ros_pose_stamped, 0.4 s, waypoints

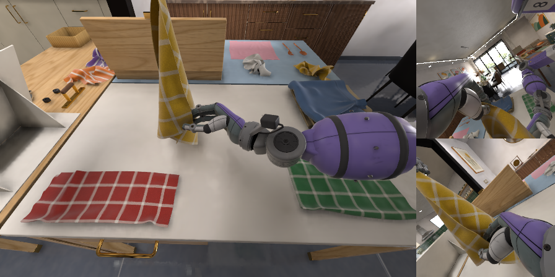R 463 49 974, -6 98 -17, 100 6 0, 15, tips 16 33 124, 21 62 125, 4 63 125, -13 62 122. L 509 76 1216, 10 -52 -85, -17 83 -53, 0, tips 14 -44 123, 21 -55 126, 4 -55 124, -13 -50 122. Base. Head 0 50. Camera 180 0 1249, 64 0 -77, 0 -100 0
right_pose: {position: {x: 0.4632, y: 0.0490, z: 0.9743}, orientation: {x: -0.525, y: -0.558, z: -0.440, w: 0.468}}
right_gripper: {position: 0.0145}
right_thumb: {thumb_x: 0.0155, thumb_y: 0.0330, thumb_z: 0.1237}
right_index: {index_x: 0.0208, index_y: 0.0620, index_z: 0.1248}
right_middle: {middle_x: 0.0040, middle_y: 0.0630, middle_z: 0.1249}
right_ring: {ring_x: -0.0126, ring_y: 0.0620, ring_z: 0.1217}
left_pose: {position: {x: 0.5085, y: 0.0764, z: 1.2164}, orientation: {x: -0.096, y: 0.957, z: -0.273, w: 0.024}}
left_gripper: {position: 0.0000}
left_thumb: {thumb_x: 0.0141, thumb_y: -0.0443, thumb_z: 0.1226}
left_index: {index_x: 0.0207, index_y: -0.0552, index_z: 0.1255}
left_middle: {middle_x: 0.0044, middle_y: -0.0555, middle_z: 0.1244}
left_ring: {ring_x: -0.0126, ring_y: -0.0503, ring_z: 0.1216}
base: {forward: 0.0000, left: 0.0000, turn_left: 0.000}
head: {pan: -0.002, tilt: 0.872}

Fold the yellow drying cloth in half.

right_pose: {position: {x: 0.4630, y: 0.0491, z: 0.9743}, orientation: {x: -0.525, y: -0.558, z: -0.440, w: 0.468}}
right_gripper: {position: 0.0106}
right_thumb: {thumb_x: 0.0151, thumb_y: 0.0355, thumb_z: 0.1238}
right_index: {index_x: 0.0208, index_y: 0.0606, index_z: 0.1254}
right_middle: {middle_x: 0.0040, middle_y: 0.0606, middle_z: 0.1248}
right_ring: {ring_x: -0.0126, ring_y: 0.0595, ring_z: 0.1217}
left_pose: {position: {x: 0.5087, y: 0.0766, z: 1.2163}, orientation: {x: -0.096, y: 0.957, z: -0.273, w: 0.024}}
left_thumb: {thumb_x: 0.0172, thumb_y: -0.0580, thumb_z: 0.1171}
left_index: {index_x: 0.0199, index_y: -0.0447, index_z: 0.1211}
left_middle: {middle_x: 0.0043, middle_y: -0.0521, middle_z: 0.1233}
left_ring: {ring_x: -0.0126, ring_y: -0.0502, ring_z: 0.1216}
head: {pan: 0.000, tilt: 0.869}
